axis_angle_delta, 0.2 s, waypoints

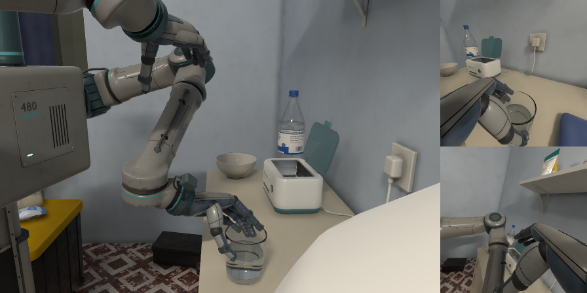R 386 32 394, -27 56 -79, 40 81 43, 93, tips 15 -10 122, 21 103 119, 4 105 123, -13 105 119, -28 101 98. L 527 39 79, 62 -10 -78, -31 -94 -13, 74, tips 13 -5 123, 21 -99 120, 3 -89 123, -12 -92 120, -28 -91 103. Camera 653 -533 412, -28 93 -25, 96 29 1

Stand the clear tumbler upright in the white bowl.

right position: -0.1 0.0 0.0
left position: -0.1 0.0 2.2; rotation: 0.89 -0.46 -0.05 0.2; gripper: 6.0; thumb: 0.6 -4.6 -1.2; index: 0.0 2.1 0.3; middle: 0.1 1.5 -0.1; ring: 0.0 0.0 0.0; little: 0.0 0.0 0.0
